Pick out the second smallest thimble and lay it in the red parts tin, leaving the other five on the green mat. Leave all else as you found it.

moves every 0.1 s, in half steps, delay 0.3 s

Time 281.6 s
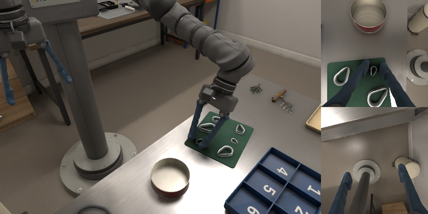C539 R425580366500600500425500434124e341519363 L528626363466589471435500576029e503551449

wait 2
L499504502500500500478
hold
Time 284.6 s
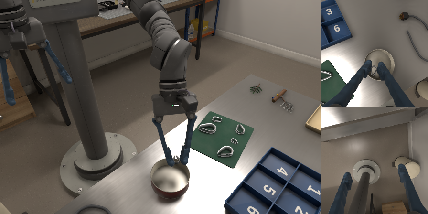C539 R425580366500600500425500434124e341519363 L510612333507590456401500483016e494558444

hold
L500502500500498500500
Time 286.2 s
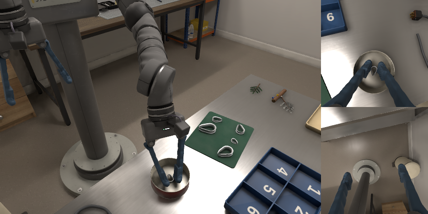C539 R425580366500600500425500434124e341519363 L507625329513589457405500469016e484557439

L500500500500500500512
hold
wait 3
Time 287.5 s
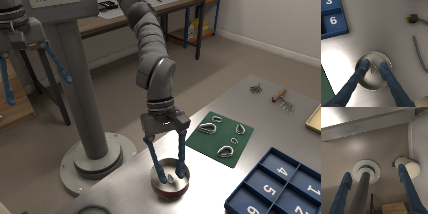C539 R425580366500600500425500434124e341519363 L508616329514589457405500469028e487557440

L541426554
L532454544
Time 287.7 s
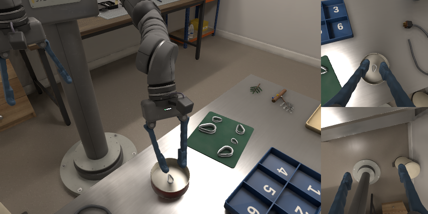C539 R425580366500600500425500434124e341519363 L509609331514589457405500469028e489556441

L519476528
L509490513502500501500
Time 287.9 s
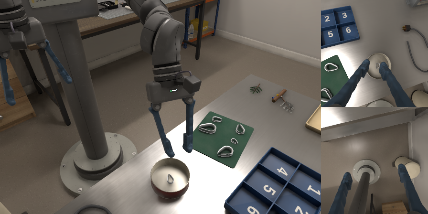C539 R425580366500600500425500434124e341519363 L512600335514589457405500469028e495556445

hold
hold
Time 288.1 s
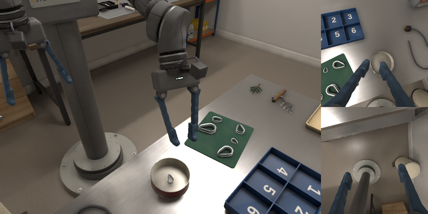C539 R425580366500600500425500434124e341519363 L515596339514589457405500469028e500556448

hold
hold
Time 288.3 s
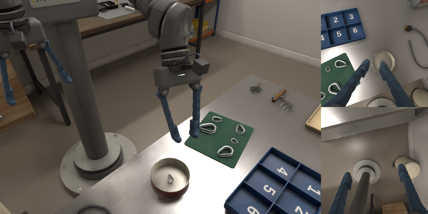C539 R425580366500600500425500434124e341519363 L516596340514589457405500469028e501556449

hold
hold
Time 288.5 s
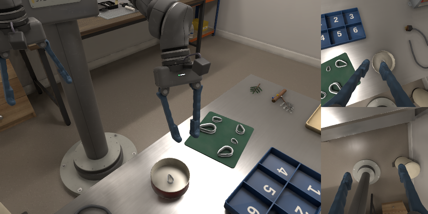C539 R425580366500600500425500434124e341519363 L516596340514589457405500469028e501556449

hold
hold
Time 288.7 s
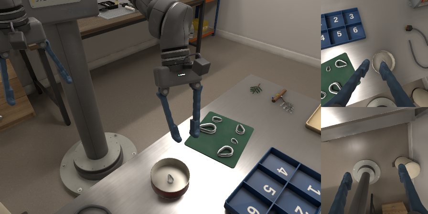C539 R425580366500600500425500434124e341519363 L516596340514589457405500469028e501556449

hold
hold
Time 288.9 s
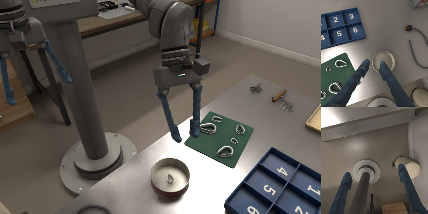C539 R425580366500600500425500434124e341519363 L516596340514589457405500469028e501556449

hold
hold
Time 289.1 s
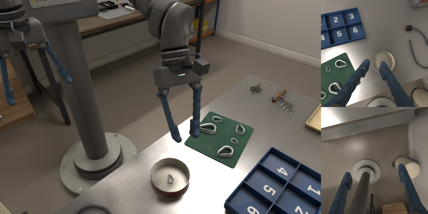C539 R425580366500600500425500434124e341519363 L516596340514589457405500469028e501556449

done
